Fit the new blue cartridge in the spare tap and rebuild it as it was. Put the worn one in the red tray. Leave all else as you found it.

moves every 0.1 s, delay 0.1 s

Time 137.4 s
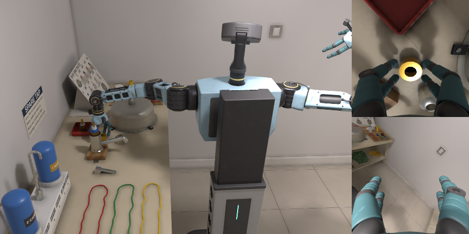C530 R681613622466553577569458559112t519434631i519566631m481566631r481434631e681647542 L398740628500600500567500574047t518531631i519468631m481468631r481532631e473670622

L500501499t500496500i500505500m500505500r500495500
Lt500496500i500505500m500505500r500495500
Lt500496500i500505500m500505500r500495500
Lt500496500i500505500m500505500r500495500
Lt500496500i500505500m500505500r500495500
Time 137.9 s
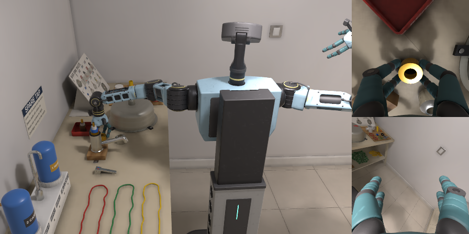C530 R681613622466553577569458559112t519434631i519566631m481566631r481434631e681647542 L398741628500600500567500574034t518524631i519475631m481475631r481525631e473670622

Lt500499500i500502500m500502500r500498500
Lt500492498i500513496m500514496r500487496
Lt500484494i500525490m500526489r500475490
L500499499t500479491i500532485m500533484r500468485
L500492499m500531485
L500483499500497500500
L500467497500484500500t499482493e502481506
